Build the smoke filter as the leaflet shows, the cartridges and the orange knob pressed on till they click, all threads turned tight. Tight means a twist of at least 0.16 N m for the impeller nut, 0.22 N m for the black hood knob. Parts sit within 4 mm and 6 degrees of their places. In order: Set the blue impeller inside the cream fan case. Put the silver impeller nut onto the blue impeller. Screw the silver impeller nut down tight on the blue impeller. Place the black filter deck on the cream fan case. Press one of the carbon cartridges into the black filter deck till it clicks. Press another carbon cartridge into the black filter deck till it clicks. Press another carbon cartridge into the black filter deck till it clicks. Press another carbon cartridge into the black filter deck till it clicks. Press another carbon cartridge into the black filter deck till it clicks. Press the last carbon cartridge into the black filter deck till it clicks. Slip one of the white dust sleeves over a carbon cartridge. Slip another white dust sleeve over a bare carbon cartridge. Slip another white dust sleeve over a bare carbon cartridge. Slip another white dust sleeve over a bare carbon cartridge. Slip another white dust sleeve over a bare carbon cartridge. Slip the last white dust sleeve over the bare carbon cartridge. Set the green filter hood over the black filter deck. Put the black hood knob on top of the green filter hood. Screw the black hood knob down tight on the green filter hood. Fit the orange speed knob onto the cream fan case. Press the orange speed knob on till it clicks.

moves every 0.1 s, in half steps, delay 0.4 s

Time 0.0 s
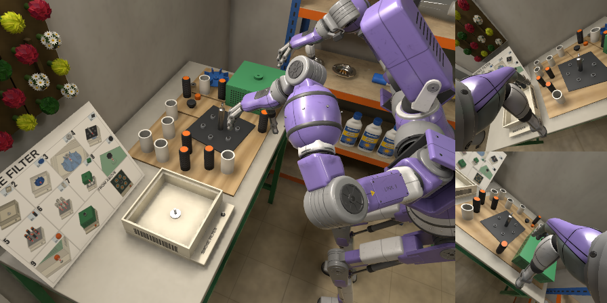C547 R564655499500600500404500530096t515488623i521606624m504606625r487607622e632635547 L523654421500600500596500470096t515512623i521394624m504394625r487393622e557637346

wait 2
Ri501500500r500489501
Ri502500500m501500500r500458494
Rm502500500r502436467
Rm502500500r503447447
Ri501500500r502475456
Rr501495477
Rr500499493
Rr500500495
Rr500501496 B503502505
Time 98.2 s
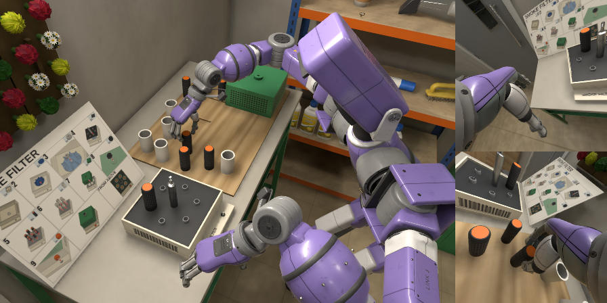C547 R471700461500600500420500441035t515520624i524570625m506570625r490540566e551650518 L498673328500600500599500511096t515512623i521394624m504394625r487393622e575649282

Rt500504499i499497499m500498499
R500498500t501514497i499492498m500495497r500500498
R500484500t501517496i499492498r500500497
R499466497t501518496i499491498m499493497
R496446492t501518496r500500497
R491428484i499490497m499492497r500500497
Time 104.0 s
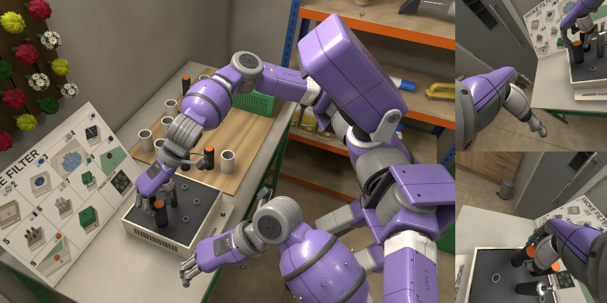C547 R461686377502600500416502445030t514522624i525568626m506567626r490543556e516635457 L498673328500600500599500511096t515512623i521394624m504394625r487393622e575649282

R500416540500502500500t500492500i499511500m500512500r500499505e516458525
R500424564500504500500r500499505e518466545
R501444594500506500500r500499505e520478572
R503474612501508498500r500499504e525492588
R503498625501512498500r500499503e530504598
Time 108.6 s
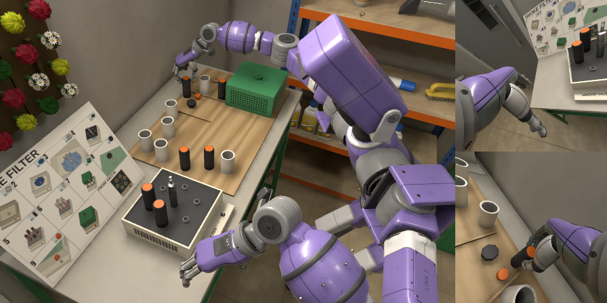C547 R464700544500600500400500492032t515522624i524569626m506568625r490540566e557652521 L498673328500600500599500511096t515512623i521394624m504394625r487393622e575649282

R500498500t502527492i498487496m500488495
R500484500t502525492r500500497
R499466497t503526492i498487496m499488495r500500497
R500446489e502478501 Le498500499
R500432477r500500497e506474500
R498426454r500501497e512476502
R496430430e508478503
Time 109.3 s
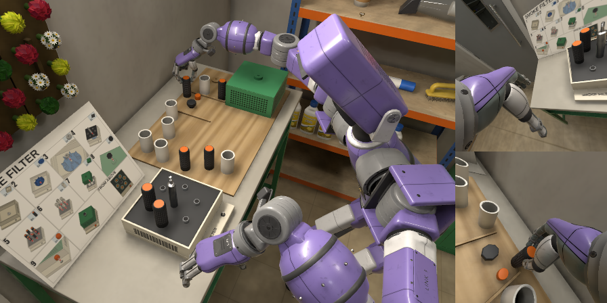C547 R465698544500600500400500492027t515524624i524567625m507566625r490540563e557651521 L498673328500600500599500511096t515512623i521394624m504394625r487393622e575649282

R495440404i498486496m500488496r500501497
R495460387498498499500
R495478375
R493490374r500501499
R493496369
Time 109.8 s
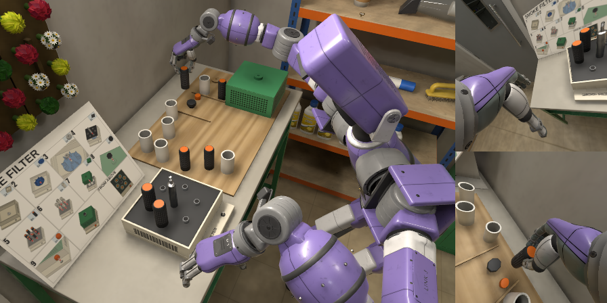C547 R464683534500600500400500492027t515524624i524567625m506566625r490541559e559646521 L498673328500600500599500511096t515512623i521394624m504394625r487393622e574650282

R493496374500498500500e478482485
R494498372
R494496372
R495498375498498499500
R493496374e451474460
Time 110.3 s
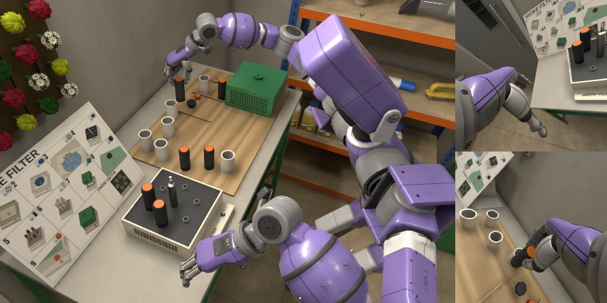C547 R462677503500600500400500491027t515524624i524567625m506566625r490542556e558644520 L498673328500600500599500511096t515512623i521394624m504394625r487393622e574650282

R494496372e445474452
R495494370e444472445
R496498373e444474439
R493496374500498500500e445472431
R493498374e447476425
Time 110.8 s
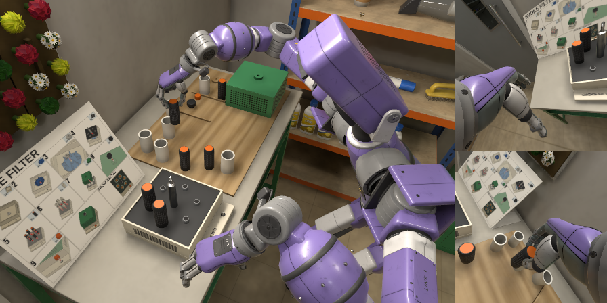C547 R461676469500600500401500490027t515524624i524567625m506566625r490542556e547638513 L498673328500600500599500511096t515512623i521394624m504394625r487393622e574650282

R493496374e449480419
R496498379e454484417
R495502392e461488420
R497506411499498502500e471494434
R497508428e478498445
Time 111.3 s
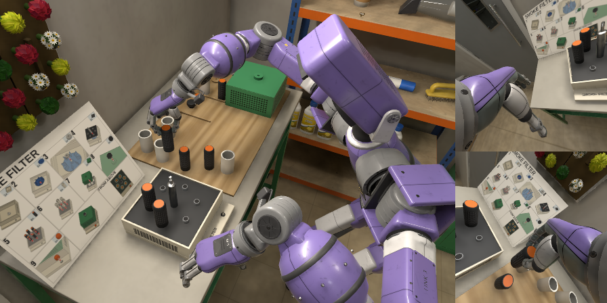C547 R459675436500600500401500489027t515524624i524567625m506566625r490542556e532631496 L498673328500600500599500511096t515512623i521394624m504394625r487393622e574650282

R498512452
R498514470
hold
R499504497
hold
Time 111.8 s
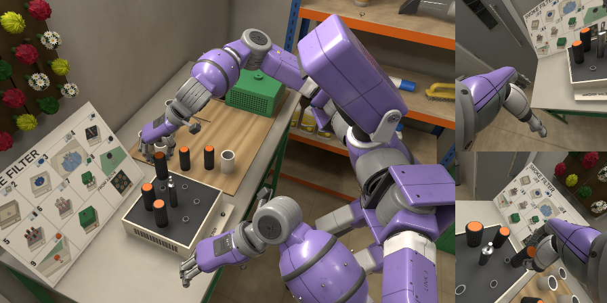C547 R458676409500600500401500488027t515524624i524567625m506566625r490542556e523629476 L498673328500600500599500511096t515512623i521394624m504394625r487393622e574650282

hold
R503512497
R506522496502500501500
R506524496
R503520497
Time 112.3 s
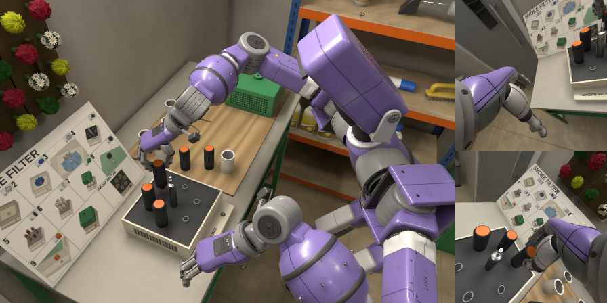C547 R457678405500600500401500488027t515524624i524567625m506566625r490542556e521629473 L498673328500600500599500511096t515512623i521394624m504394625r487393622e574650282

R500518500
R499516502
R500516500
R500518500
R500522500
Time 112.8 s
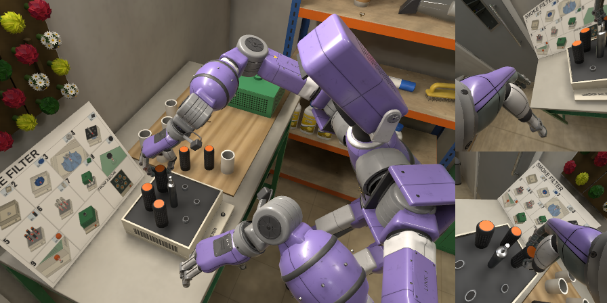C547 R458683404499600501401499488027t515524624i524567625m506566625r490542556e521631473 L498673328500600500599500511096t515512623i521394624m504394625r487393622e574650282

R500526500
R501530503
R501532503e498506499
hold
R501524498
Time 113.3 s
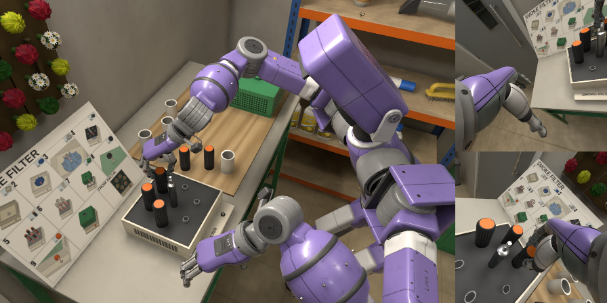C547 R458685404499600500401499488027t515524624i524567625m506566625r490542556e520633473 L498673328500600500599500511096t515512623i521394624m504394625r487393622e574650282

R501514498
R501502498
R501500498
hold
R503502499
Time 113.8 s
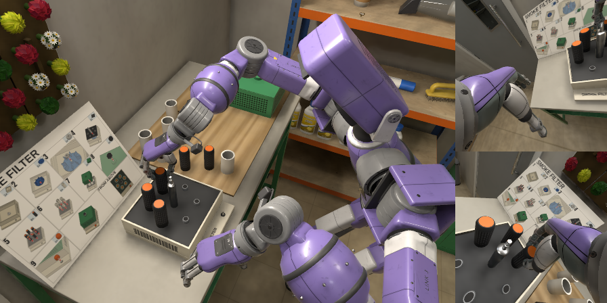C547 R458686405499600500401499489027t515524624i524566625m506566625r490542556e520633473 L498673328500600500599500511096t515512623i521394624m504394625r487393622e574650282

hold
Rt502519495i499490497m500491496r500501500
R501502498502498501500t500507499i500497499m500497499
R501502498500494500500t500499500i500501500m500501500r500499500
R501502498500492500500t500499500i500501500m500501500r500499500
R500500500500494500500t500498500i500502500m500502500
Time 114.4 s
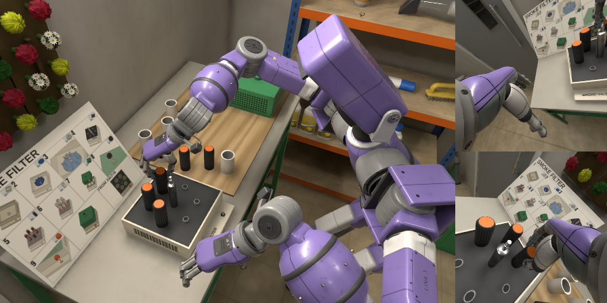C547 R458686405499600501401499488027t515524624i524567625m506566625r490542556e520633473 L498673328500600500599500511096t515512623i521394624m504394625r487393622e574650282

R501486503500496500500t500498500i500502500m500502500
R504470508500496500500t500495500i500506500m500507500r500500502
R510458525500494500500t500490500i500511500m500513500r500499505
R517458547501488498500i500511500m500512500r500498506
R523468570501480498500m501508500r500498506e536492575
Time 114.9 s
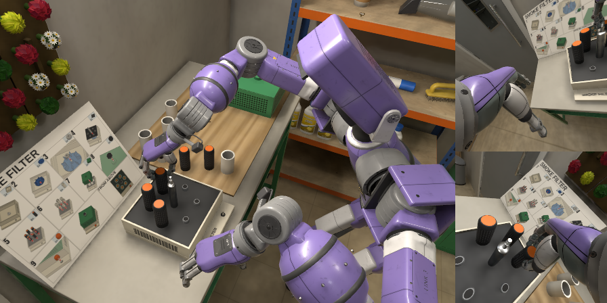C547 R458686404499600501401499484032t515522624i524569625m506568625r490542556e520633474 L498673328500600500599500511096t515512623i521394624m504394625r487393622e574650282

R531484588498474499500r500499505e548504595
R536500599498472499500
R535514600499472497500
R531530590501474498500
R524544573501478498500r500500501
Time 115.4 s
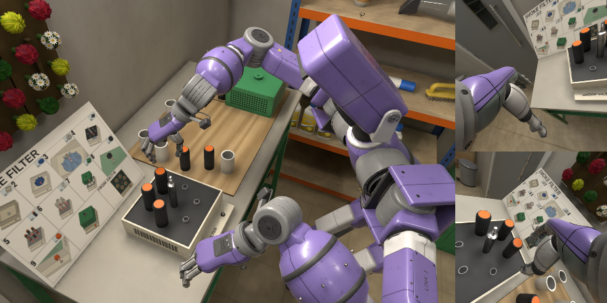C547 R463677416499600501404500472055t515512624i524581626m506582625r490540563e525630484 L498673328500600500599500511096t515512623i521394624m504394625r487393622e575650282

R517552547501486498500
R509550527
R506540513e509508510
R502528505
R499514502
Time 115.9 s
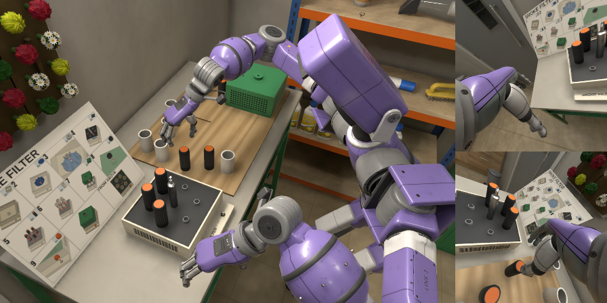C547 R471683438499600500413500452056t515511624i524582625m507582625r490540566e539638507 L498673328500600500599500511096t515512623i521394624m504394625r487393622e575650282

hold
hold
hold
R498512499t500505500i500495500m500495500
R497526501498500499500
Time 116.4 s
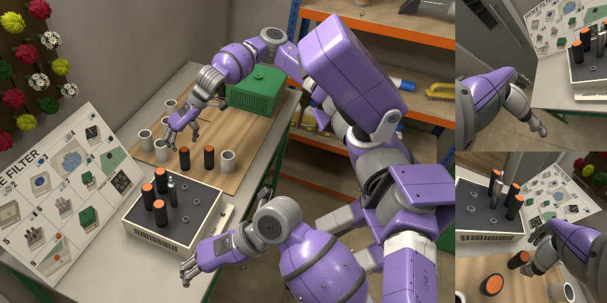C547 R472691441500600501413500451056t515511624i524582625m507582625r490540566e542642510 L498673328500600500599500511096t515512623i521394624m504394625r487393622e575650282

R497534501t500505500i500495500m500495500
R499534502t500504500i500495500m500495500
R500528500t500504500i500495500m500495500
R500522500t500504500i500494500m500495500
R501514498t500504500i500494500m500495500
Rt500504500i500494500m500495500
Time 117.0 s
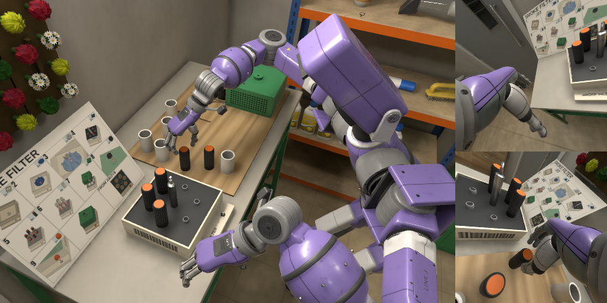C547 R471696441500600500413500451046t515516624i524577626m507577625r490540566e542644510 L498673328500600500599500511096t515512623i521394624m504394625r487393622e575650282

R500500500t500504500i500494500m500495500
Rt500504500i500494500m500495500
Rt500499500i500499500m500495500
Rt500505499i499497499m500498499
Rt501516497i498493498m499495498r500501498
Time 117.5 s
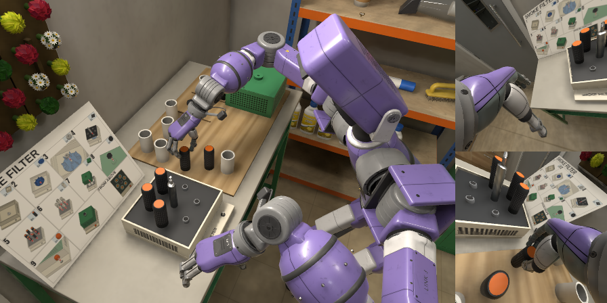C547 R471700441500600500413500451032t515522624i524568626m506569625r490540566e541646510 L498673328500600500599500511096t515512623i521394624m504394625r487393622e574650282

R500498500t502525493i498489496m499492496r500500497
R500486500t502519495i499491497m500493497
R500468500t502519495i499489497m500491497r500500497
R500448500t501518496r500500497
R501432498
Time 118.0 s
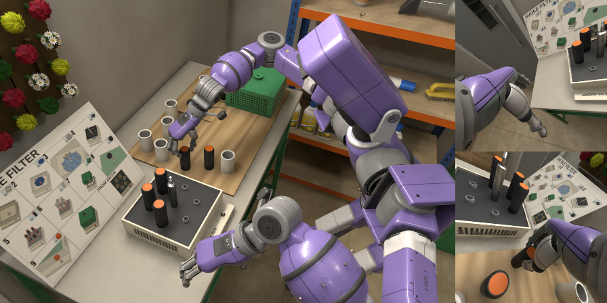C547 R471700441500600500413500451028t515523624i524566626m506567625r490540564e541646510 L498673328500600500599500511096t515512623i521394624m504394625r487393622e575650282

R501412492r500500497e499464491
R501400481500498500500e494454483
R503392463500494500500
R506396444501490498500t502519495m500492497r500501498
R509406424501488498500
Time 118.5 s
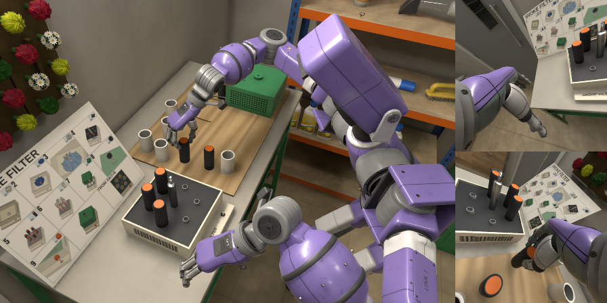C547 R471686440500600500413500451028t515523624i524566625m506566625r490540560e542641509 L498673328500600500599500511096t515512623i521394624m504394625r487393622e574650282

R511422408500488500500e465452438
R510440397500488500500r500501498e465454432
R511452389500486500500e465458423
R511462385500486500500e467464417
R511470385499486502500
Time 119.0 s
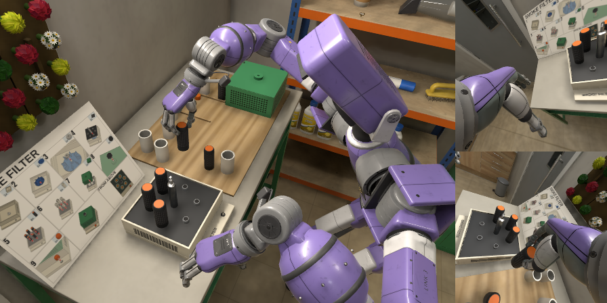C547 R473662427501600500417501445028t515523624i524566625m506566625r490541558e537631501 L498673328500600500599500511096t515512623i521394624m504394625r487393622e574650282

R512482387499488502500
R513504396499490502500
R510532414500490500500e480502439
R505554434498492499500
R504574455t502520495i498489497r500501500
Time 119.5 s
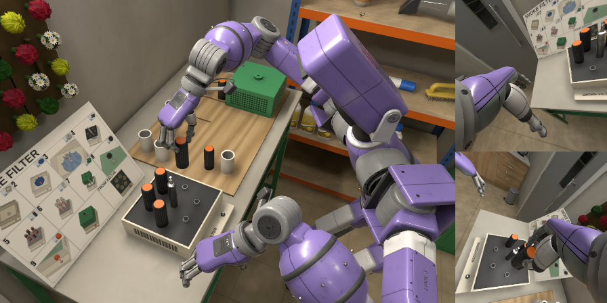C547 R475651398500600500424500435028t515523624i524566625m506566625r490542556e528621481 L498673328500600500599500511096t515512623i521394624m504394625r487393622e574650282

R504586472t503523493i498488496m500490496
R502582488499500502500t502519495i498490497m500492497
R500568496e492522504
R500550500i498489497
R500532500t502520495m499491497
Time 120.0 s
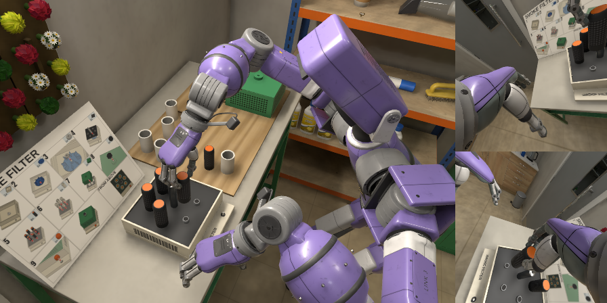C547 R477664379501600500428501430028t515523624i524566625m506566625r490542556e522623466 L498673328500600500599500511096t515512623i521394624m504394625r487393622e574650282

R499516502t502519495m499492497
hold
R500500500
hold
R501502498
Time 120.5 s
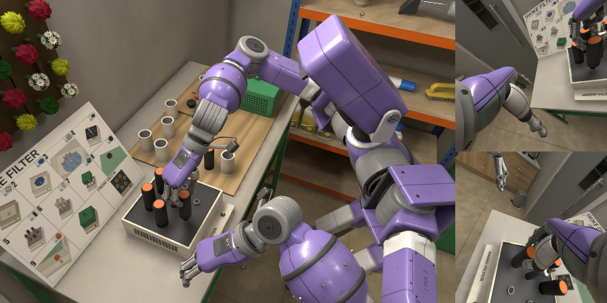C547 R477678378500600500428500430028t515523624i524566626m506566625r490543556e520629467 L498673328500600500599500511096t515512623i521394624m504394625r487393622e574650282

R503510499
R503520499503500499500
R501522498
R501520498
R500518500
R499518502
R500518500
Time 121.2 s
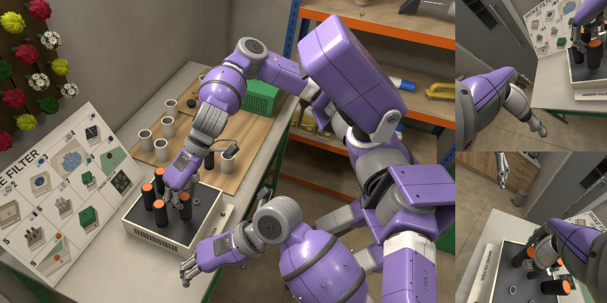C547 R478680378500600500428501430028t515523624i524566626m506566625r490543556e519630466 L498673328500600500599500511096t515512623i521394624m504394625r487393622e574650282

R502518501
R502522501t502521494i498488497m500491497
R499526502t502524493i498487496m500490496
R499530504t502527492i498486496m500489496
R499532504e499504502
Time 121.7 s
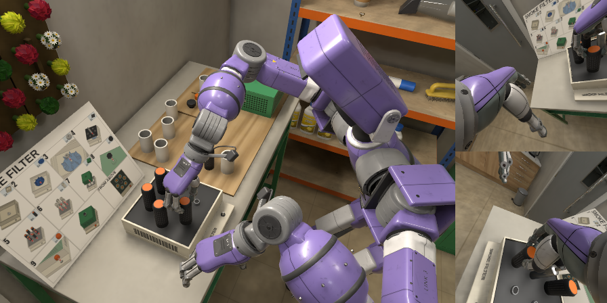C547 R478685378500600500428500430027t515523624i524566626m506566625r490543556e519632466 L498673328500600500599500511096t515512623i521394624m504394625r487393622e574650282

Rt502526492e499504502
R502524501
R502512501
R502502501
R502500501
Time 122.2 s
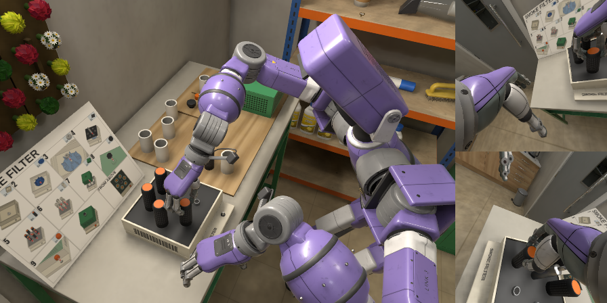C547 R477686378499600500428499430027t515524624i524565625m506566624r490543556e518633466 L498673328500600500599500511096t515512623i521394624m504394625r487393622e574650282

hold
hold
R502502501500496500500t501513497i499493498m500494498
R502502501500494500500t500499500i500499500m500499500
R502502501500492500500i500501500m500501500
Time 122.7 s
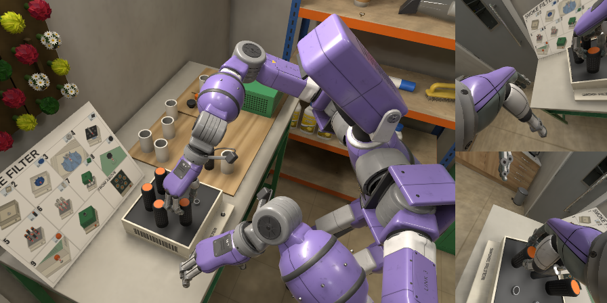C547 R477686378500600501428501430027t514524624i524566626m506566625r490543556e518632466 L498673328500600500599500511096t515512623i521394624m504394625r487393622e575650282

R502498501502492501500t500498500i500501500m500502500
R502484501t500498500i500502500m500502500
R503464503t500497500i500502500m500502500
R503442514t500493500i499511499m500509499r500499504
R506434530t500489500i499514499m500513499r500498506e516470525
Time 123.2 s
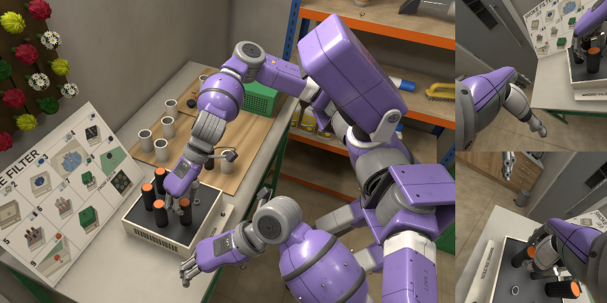C547 R478686378500600501431500427031t515522624i524567626m506568625r490543556e518633467 L498673328500600500599500511096t515512623i521394624m504394625r487393622e575650282

R511442551t500492500m500511500r500497507e523472547
R516460572i500505500r500499505e527484565
R519488592498502499500r500500504e533500585
R520510608r500500503
R522528615501502498500
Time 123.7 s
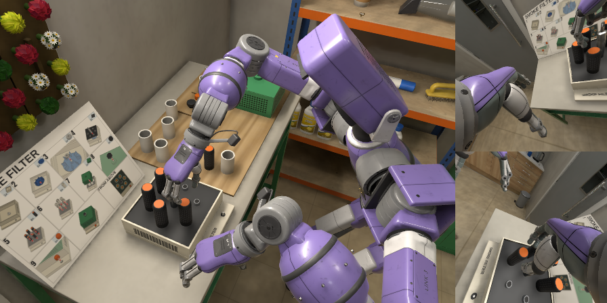C547 R479673384499600501432501427054t515512624i524581625m506581625r490541561e522627472 L498673328500600500599500511096t515512623i521394624m504394625r487393622e575650282

R524538613
R524542613501502498500
R524544613e569540590
R523542606e572534578
R519538592
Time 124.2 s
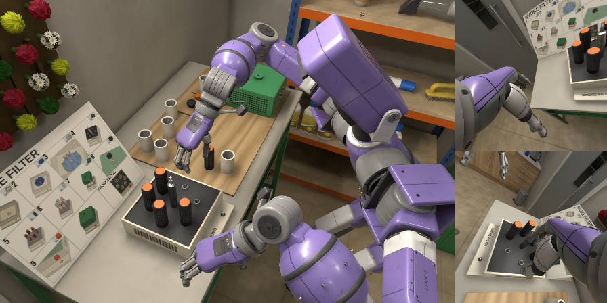C547 R484674408499600500431500427056t515511624i524582625m506582625r490540566e530630492 L498673329500600500599500511096t515512623i521394624m504394625r487393622e575650282

R516538578
R512534560
R509530540
R504522523500502500500
R501512509
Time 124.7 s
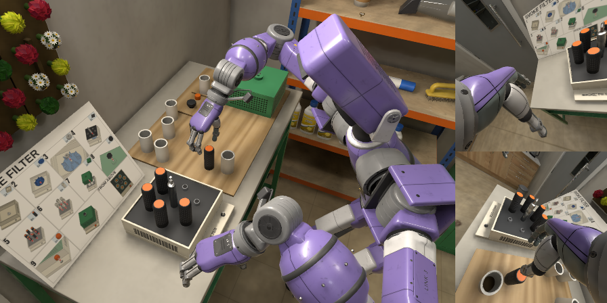C547 R490685435500600500431500428056t515511624i524582625m506582625r490540566e547641513 L498673328500600500599500511096t515512623i521394624m504394625r487393622e575650282

hold
hold
R500514500t500503500i500497500m501497500
R499528502t500506500i500495500m501495500
R499536502i500495500
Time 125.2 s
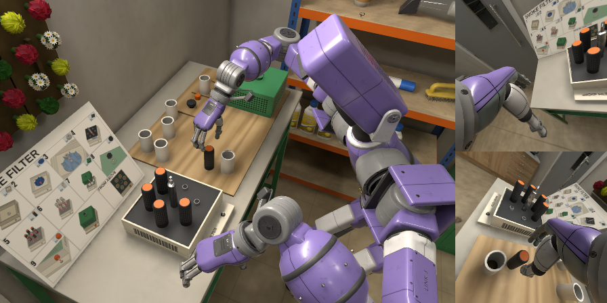C547 R492691443500600500430500429056t515511624i524582625m506582625r490540566e555646519 L498673328500600500599500511096t515512623i521394624m504394625r487393622e575650282

R500534500t500505500i500495500m500495500
R500530500t500504500i500495500m500495500
R500522500t500504500i500495500m500495500
R500512500i500495500m500495500
R500506500t500504500i500495500m500495500
Ri500495500m500495500
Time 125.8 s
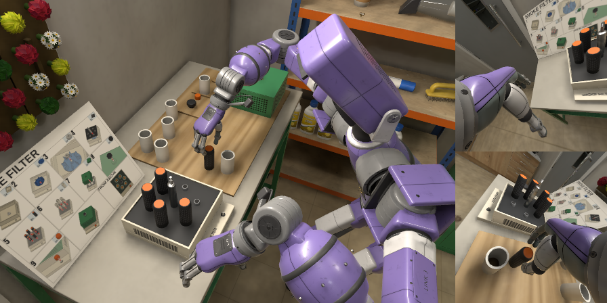C547 R492697443500600500430500428045t515516624i524577625m507577625r490540566e554648519 L498673328500600500599500511096t515512623i521394624m504394625r487393622e574650282

Rt500504500i500495500m500495500
Rt500504500i500495500m500495500
Rt500501500i500499500m499500500
Rt501510498i499496498m499496498r500500499
R500498500t502520495i499491497m499492496r500500497
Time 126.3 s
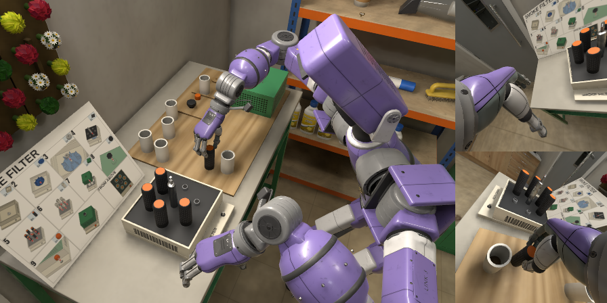C547 R492701443500600500430500429033t515522624i524569625m507569625r490540566e554649519 L498673328500600500599500511096t515512623i521394624m504394625r487393622e574650282

R499486497t502526492i498487496m500489495
R498472495r500500497
R493458485i498487497m500488496r500500497e488480491
R487448472i498486496e473470480
R479444452r500500497
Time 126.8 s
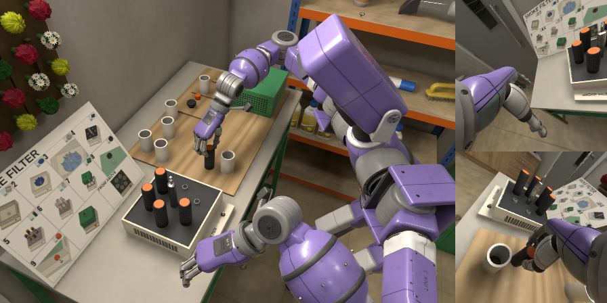C547 R492701443500600500430500429029t515523624i524567625m506567625r490540565e554649519 L498673328500600500599500511096t515512623i521394624m504394625r487393622e574650282

R471444434502502501500r500501497
R462448418
R459456410500502500500
R460464413t502524493r500501498e441462429
R464470418
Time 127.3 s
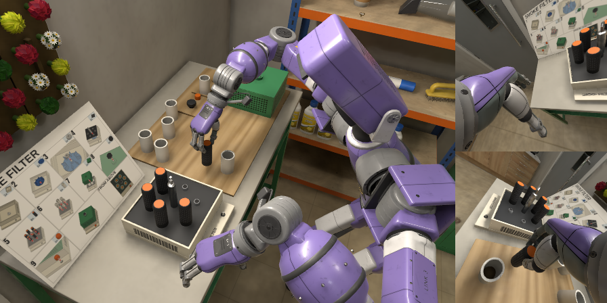C547 R488688435500600500430500429027t515524624i524567625m506566625r490540560e546641512 L498673328500600500599500511096t515512623i521394624m504394625r487393622e574650282

R470480431
R477492447r500501499
R483500464
R489506477
R495506490
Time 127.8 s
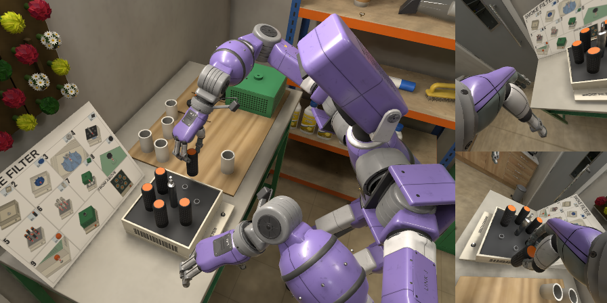C547 R478678413501600501429501429027t515524624i524567625m506566625r490542557e530633494 L498673328500600500599500511096t515512623i521394624m504394625r487393622e574650282

hold
hold
R499500502
hold
hold
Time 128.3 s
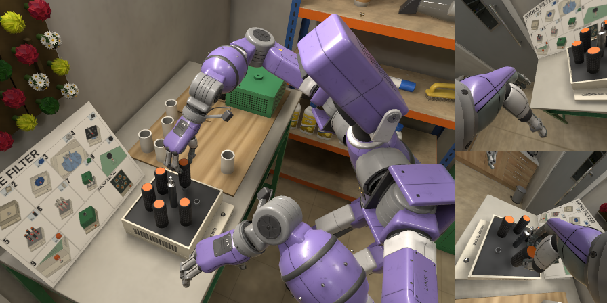C547 R475678406500600501429501429027t515524624i524567625m506566625r490543556e527633489 L498673328500600500599500511096t515512623i521394624m504394625r487393622e575650282

R502510501502502501500
R501520503504502501500
R502524501
R500520500
R500518500
R500516500
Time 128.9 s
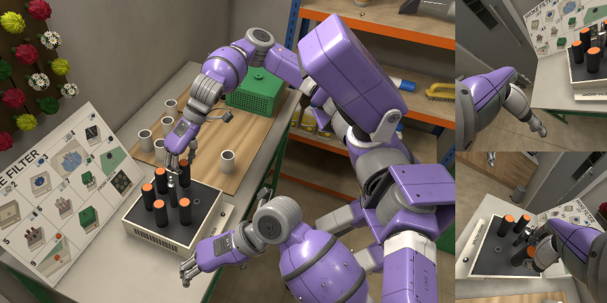C547 R475680407500600501428501430027t515524624i524567625m506566625r490543556e527633489 L498673328500600500599500511096t515512623i521394624m504394625r487393622e575650282

R500516500
R500518500
R500522500
R501526503e499500497
R501530503503500499500e499500497
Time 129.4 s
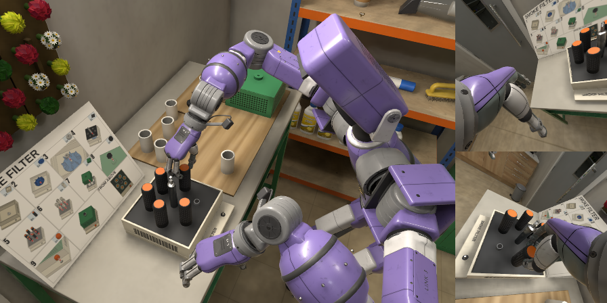C547 R475685407499600502428501430027t515524624i524567625m506566625r490543556e527636490 L498673328500600500599500511096t515512623i521394624m504394625r487393622e575650282

R501530503e498506499
R500526500e497512501
R501524503
R501512503
R501502503
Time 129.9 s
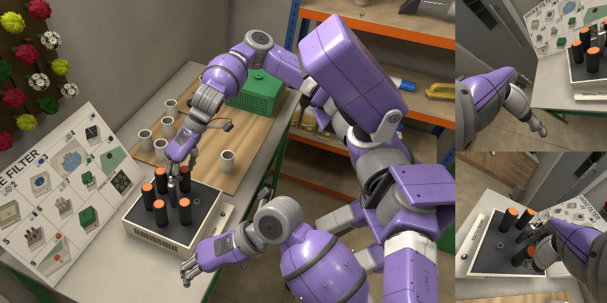C547 R475686406498600502428500430027t515524624i524567625m506566624r490543556e527635490 L498673328500600500599500511096t515512623i521394624m504394625r487393622e575650282

R502500501
hold
hold
R502502501500496500500t501513497i499493498m500494498
R502502501500494500500t500499500i500499500m500499500
